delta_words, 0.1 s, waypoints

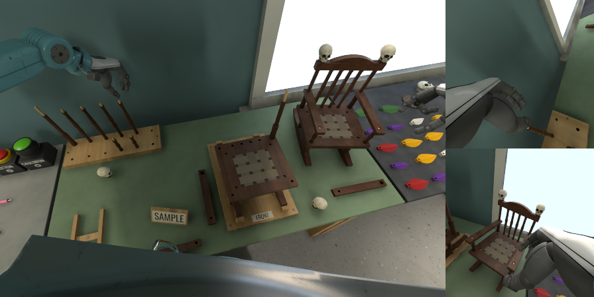R 497 413 365, -42 90 -4, -7 1 100, 39, tips 15 9 124, 15 84 125, 6 44 75. L -323 447 513, 1 100 -1, -30 0 -95, 22, tips 15 -28 125, 24 -65 126, 7 -65 125. Base. Camera 1461, 0 84 55, 100 0 0

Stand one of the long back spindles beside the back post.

R down 1 tipaway 0 close 1t500500500i500499500m500500500 L left 28 down 19 away 5 ccw 1 tipleft 1 open 1t500500500i500500500m500500500 B500500500
